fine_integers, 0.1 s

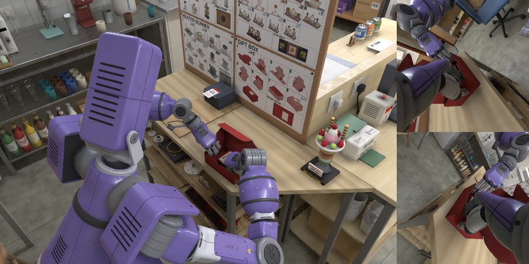R 507 -35 890, 35 0 -94, -7 100 -3, 0, tips 15 37 123, 23 53 125, 7 52 124, -10 43 55. L 508 126 893, 35 -1 -94, 10 99 3, 0, tips 16 -40 124, 22 -56 125, 5 -55 124, -13 -53 122. Base. Camera -83 -570 1800, 46 60 -66, 76 -65 -6
50696,-3512,88972,-1032,27813,-251,14,1455,3737,12330,2296,5300,12490,656,5202,12440,-1042,4276,5545,50761,12584,89279,1417,27827,165,13,1622,-4046,12351,2244,-5612,12518,483,-5506,12435,-1290,-5319,12168,0,0,0

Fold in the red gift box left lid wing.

50684,-3565,88339,-1073,27887,-312,0,1555,4637,12030,2196,4800,12290,556,4702,12240,-1040,4280,5537,50980,12562,88778,1388,27845,184,0,2061,-7675,10185,1904,-3338,11411,497,-4442,11869,-1188,-4688,11907,7,13,-1
